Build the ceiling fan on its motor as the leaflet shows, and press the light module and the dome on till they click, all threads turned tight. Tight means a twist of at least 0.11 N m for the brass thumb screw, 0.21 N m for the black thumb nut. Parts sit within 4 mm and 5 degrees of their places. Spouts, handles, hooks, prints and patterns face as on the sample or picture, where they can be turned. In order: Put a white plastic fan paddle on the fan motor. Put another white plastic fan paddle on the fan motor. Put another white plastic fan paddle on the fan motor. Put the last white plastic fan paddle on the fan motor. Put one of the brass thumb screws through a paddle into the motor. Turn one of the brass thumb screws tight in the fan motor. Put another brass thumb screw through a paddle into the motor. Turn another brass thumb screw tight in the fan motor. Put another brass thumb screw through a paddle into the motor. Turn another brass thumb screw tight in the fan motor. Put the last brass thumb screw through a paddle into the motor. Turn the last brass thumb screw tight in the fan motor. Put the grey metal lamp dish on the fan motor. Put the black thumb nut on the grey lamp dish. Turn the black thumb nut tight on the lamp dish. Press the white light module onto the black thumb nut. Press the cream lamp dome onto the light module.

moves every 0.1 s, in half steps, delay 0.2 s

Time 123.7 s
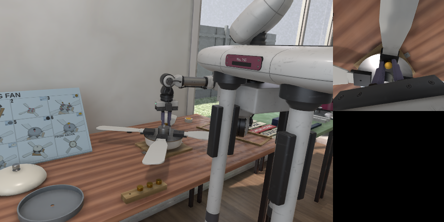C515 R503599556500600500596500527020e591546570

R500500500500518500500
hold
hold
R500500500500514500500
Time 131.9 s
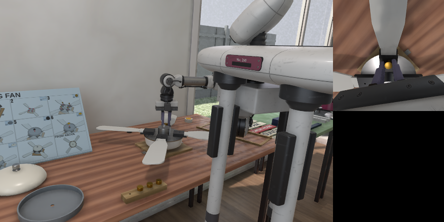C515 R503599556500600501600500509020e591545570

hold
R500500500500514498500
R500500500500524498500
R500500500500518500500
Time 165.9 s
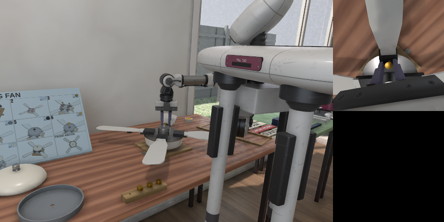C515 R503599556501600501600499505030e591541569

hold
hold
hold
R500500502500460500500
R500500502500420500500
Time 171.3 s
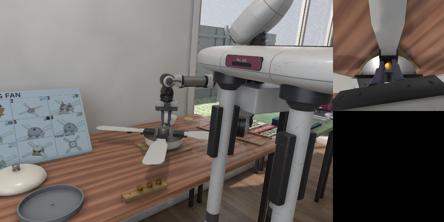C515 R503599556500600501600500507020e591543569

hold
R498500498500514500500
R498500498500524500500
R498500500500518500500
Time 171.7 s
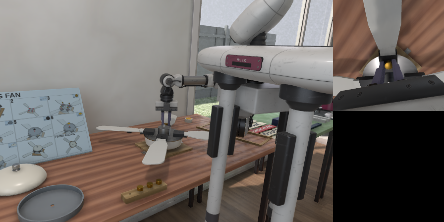C515 R503599556501600501600499499020e591542569

hold
hold
R498500500500514502500
R498500500500524502500
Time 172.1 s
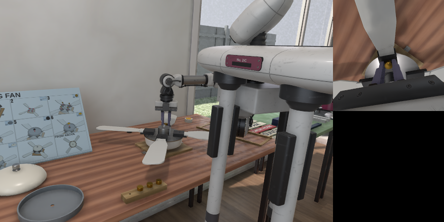C515 R503599556501600501600499491020e591541569

R498500500500518500500
hold
hold
R498500500500514500500e498508504
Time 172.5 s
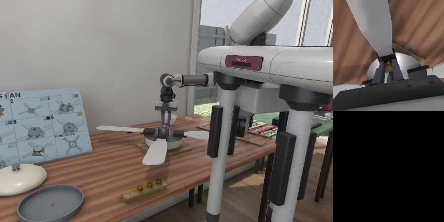C515 R503599556501600501598499481020e591540568

R498500500500524500500e496520508
R498500500500518500500
hold
hold
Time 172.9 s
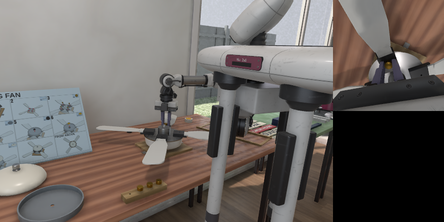C515 R503599556501600501596499471020e591542569

R498500500500502502510
R498500500500502502508
hold
hold
hold
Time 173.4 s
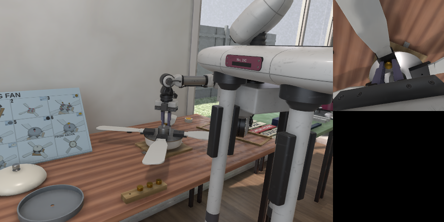C515 R503599556501600501595500470022e591542569

hold
hold
hold
R500500500500450500500
R500500500500400500500
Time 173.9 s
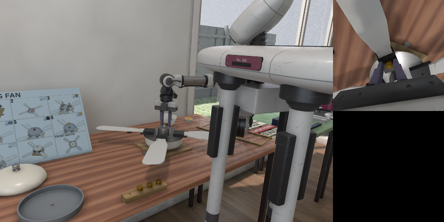C515 R503599556500600501595500469028e591542569

R500500500500380500500
R500500502500378500500
R498500500500378500500
R498500500500378500500
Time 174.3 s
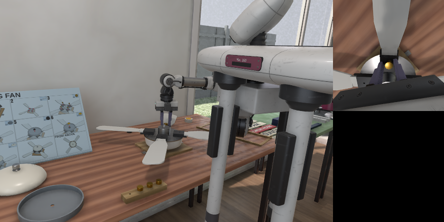C515 R503599556500600501597500526028e591549571

R500500500500378500500
R500500500502386500500
R500502500502428500500
R500500500500472500500
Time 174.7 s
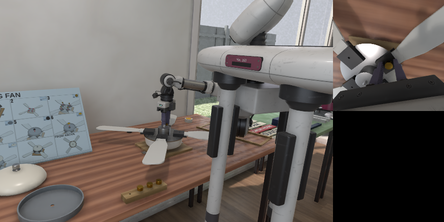C515 R503599556499600500540500592028e590557573

hold
hold
R500500500500502500484
R500500500500510500500
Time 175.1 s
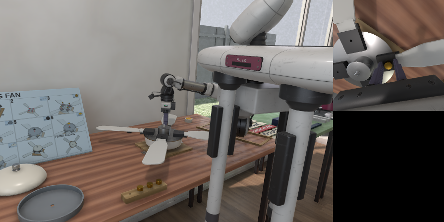C515 R503599556499600500508500600028e589560574

R500500500500552500500
R500500500500596500500
R500500500500618500500
R500500500500618500500
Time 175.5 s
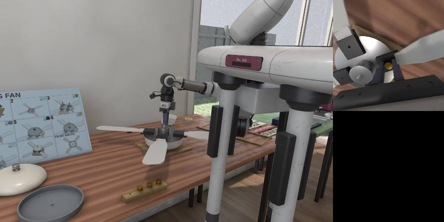C515 R502599556499600501533500594021e589559573

R500500500500464500500
hold
hold
hold
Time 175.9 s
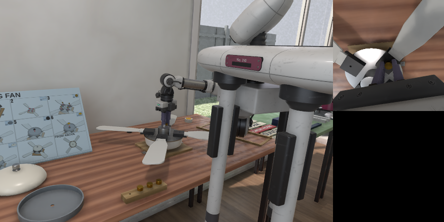C515 R503599556499600501553500585020e590556573

hold
R500500500500534500500
R500500500500566500500
R500500500500568500500
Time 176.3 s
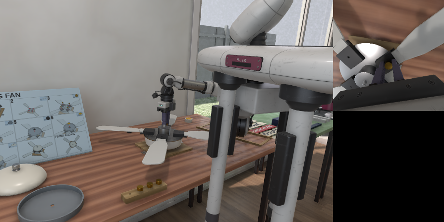C515 R503599556499600501550500586020e590557573

R500500500500552500500
R500500500500530500500
R500500500500512500500
hold
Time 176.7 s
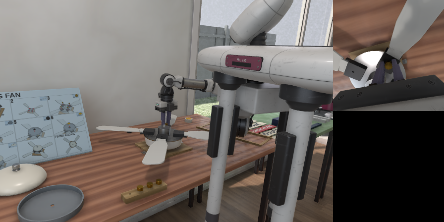C515 R503599556499600501582500557020e590553572

hold
R498500498500512500490
R498500498500522500500
R500500498500518500500
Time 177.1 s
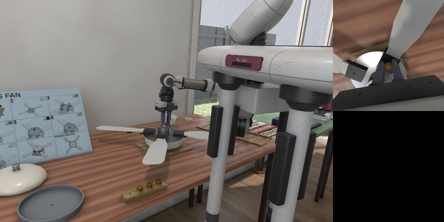C515 R503599556499600501584500554020e590552572

hold
hold
hold
hold
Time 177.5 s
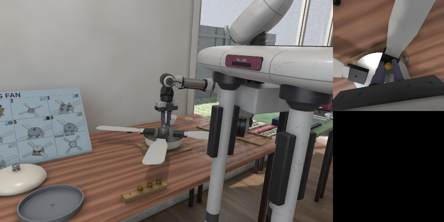C515 R503599556500600502589499546020e590551572

R498500498498514500500
R498500498498524500500
R498500498500520500500
hold
hold
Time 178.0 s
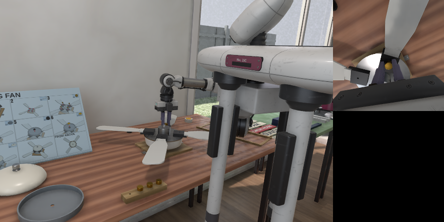C515 R503599556500600501593499537020e590551572

R498500498500512502500
R498500498500524502500
R498500498500520500500
hold
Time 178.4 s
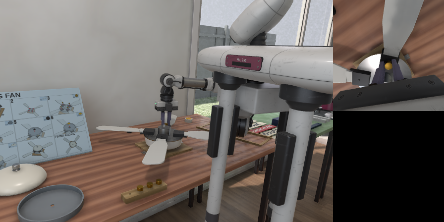C515 R503599556500600502595500531020e591550572

hold
R498500498500512500500
R498500498500522500500
R498500498500518502500
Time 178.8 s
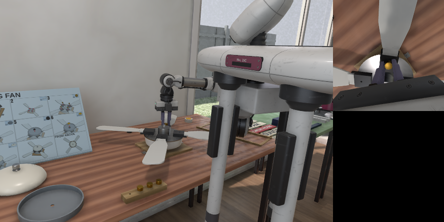C515 R503599556500600502597499524020e591549571

hold
hold
R498500500498514500500
R498500500498524500500
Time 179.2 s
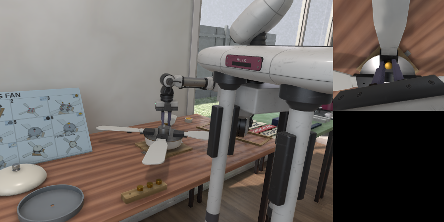C515 R503599556500600502599500515020e591548571

R498500500500520500500
hold
hold
R498500498500514502500
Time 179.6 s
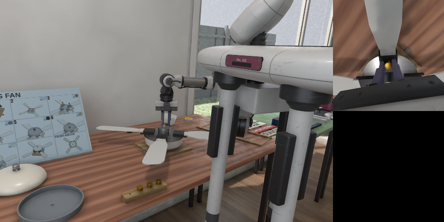C515 R503599556501600501600499504020e591547571

R498500498500524502500
R498500500500518502500
hold
hold
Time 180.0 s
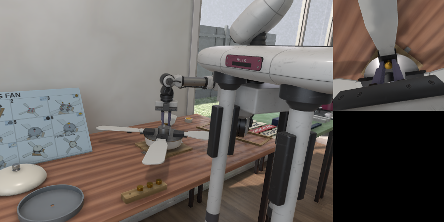C515 R503599556500600502600500494020e591546570

R498500500500514500500
R498500500500524500500
R498500500500518500500
hold
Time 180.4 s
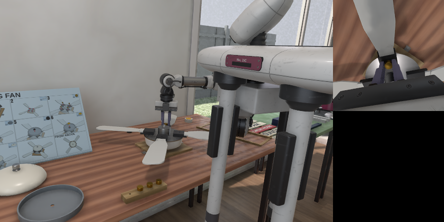C515 R503599556501600502599500487020e591546570

hold
R498500500500502500510
R498500500500502500508
hold
R498500500
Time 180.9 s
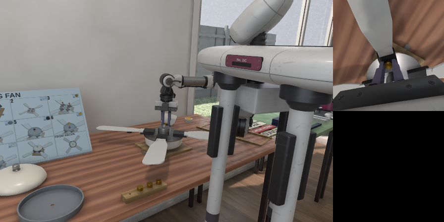C515 R503599556501600502598499482020e591545570

hold
hold
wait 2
R500500500500454500500
R500500500500408502500
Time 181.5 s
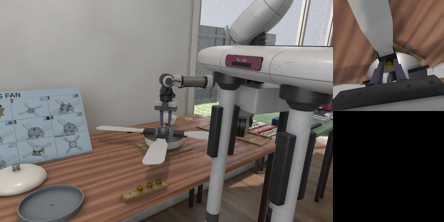C515 R503599556501600502598499481028e591545570

R500500500498388500500
R500500500500386500500
R498500500500386500500
R500500500500386500500
